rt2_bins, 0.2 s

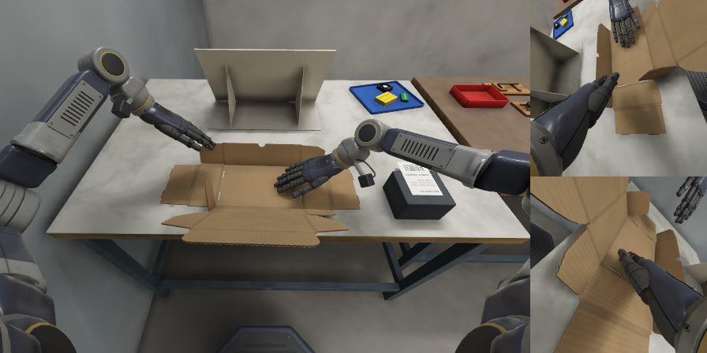R 510 -138 774, 0 -3 -100, 6 100 -3, 30, tips 56 104 74, 27 144 97, 4 153 102, -18 145 98, -40 123 85. L 551 246 891, -18 18 -97, -33 91 23, 30, tips 56 -104 74, 26 -143 97, 4 -154 102, -18 -145 97, -40 -123 86. Base. Head 0 50. Camera 109 1 1326, 64 0 -77, 0 -100 0

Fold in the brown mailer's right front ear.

0 128 128 128 128 128 128 214 128 128 128 128 128 128 128 128 128 128 128 128 128 128 128 152 136 124 133 137 145 177 128 128 128 128 128 128 128 128 128 128 128 128 128 128 128 128 128 128 128 128
